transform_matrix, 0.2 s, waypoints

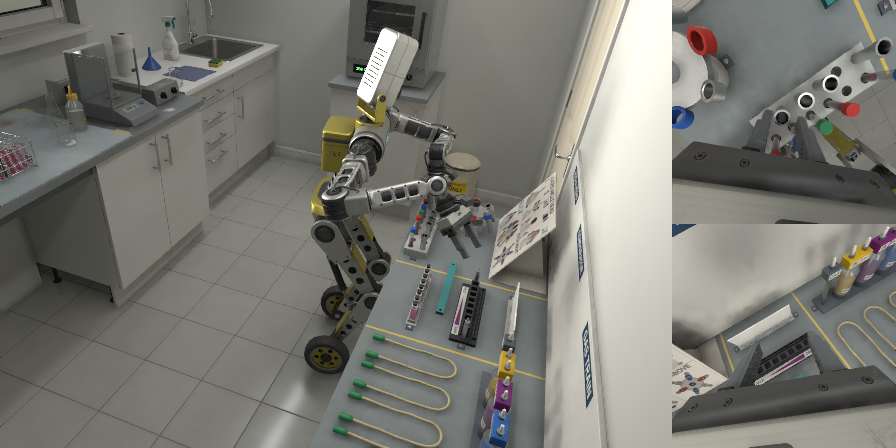R 419 -546 1050, 61 -35 -71, -50 -87 0, 64. L 329 -63 899, 13 -20 -97, -84 -54 0, 33. Base. Camera 210 -1793 1886, -12 83 -55, 98 19 6
right matrix: 0.616 -0.496 0.612 0.419 -0.350 -0.868 -0.351 -0.546 0.706 0.002 -0.709 1.050; gripper: 0.064
left matrix: 0.524 -0.842 0.131 0.329 -0.817 -0.540 -0.204 -0.063 0.243 0.000 -0.970 0.899; gripper: 0.033
base: 0.000 0.000 0.000

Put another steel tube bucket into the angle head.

right matrix: 0.616 -0.496 0.612 0.419 -0.350 -0.868 -0.351 -0.546 0.706 0.002 -0.708 1.050
left matrix: 0.523 -0.843 0.128 0.330 -0.816 -0.538 -0.210 -0.064 0.246 0.005 -0.969 0.898
